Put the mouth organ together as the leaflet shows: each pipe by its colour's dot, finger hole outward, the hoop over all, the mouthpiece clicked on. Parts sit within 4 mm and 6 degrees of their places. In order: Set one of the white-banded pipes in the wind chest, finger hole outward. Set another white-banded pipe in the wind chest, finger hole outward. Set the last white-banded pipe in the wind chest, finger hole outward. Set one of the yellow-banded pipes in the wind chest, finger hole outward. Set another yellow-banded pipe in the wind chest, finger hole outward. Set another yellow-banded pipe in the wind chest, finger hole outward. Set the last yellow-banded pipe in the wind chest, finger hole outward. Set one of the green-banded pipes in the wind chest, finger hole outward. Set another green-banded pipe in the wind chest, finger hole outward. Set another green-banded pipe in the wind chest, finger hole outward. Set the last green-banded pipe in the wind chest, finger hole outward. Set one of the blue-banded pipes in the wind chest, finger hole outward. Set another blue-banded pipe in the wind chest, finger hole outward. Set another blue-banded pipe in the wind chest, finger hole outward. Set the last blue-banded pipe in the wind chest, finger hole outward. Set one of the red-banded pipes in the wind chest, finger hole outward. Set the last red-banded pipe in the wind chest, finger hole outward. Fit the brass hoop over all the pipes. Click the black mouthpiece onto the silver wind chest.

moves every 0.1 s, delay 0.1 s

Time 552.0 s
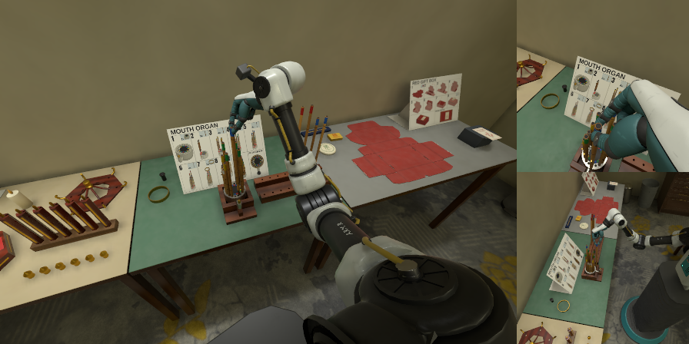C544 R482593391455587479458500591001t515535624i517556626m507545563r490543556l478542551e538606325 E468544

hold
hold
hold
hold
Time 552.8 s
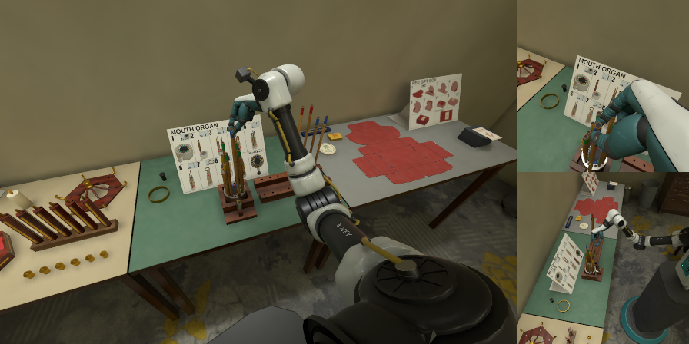C544 R482593391455587479458500591001t516535624i517556626m507545563r490543556l478542551e538606325 E468544

hold
R498499498501501500500
R497499498501502500500
R496500498502502501500
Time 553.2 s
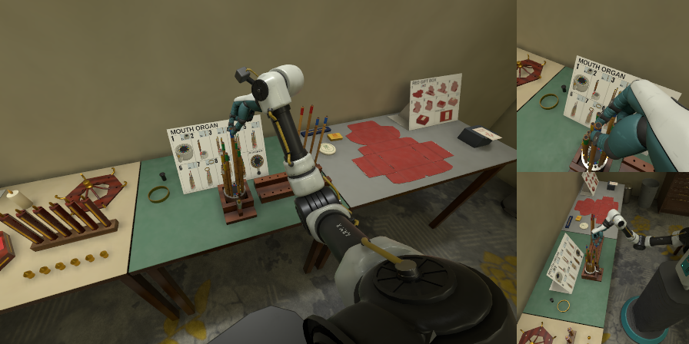C544 R482593391455587480459499591001t516535624i517556626m507545563r490543556l478542551e537607325 E468544

R496500499502502501500
R496500499502502501500
R496500498501502500500
R496500498501502500500
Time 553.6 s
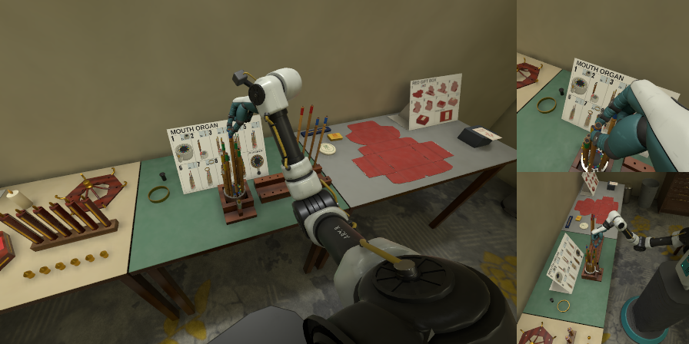C544 R480593392453587483461497592001t516535624i517556626m507545563r490543556l478542551e536609324 E468544

R496500498502502500500
R496500498502502501500
R496500498502502501500
hold
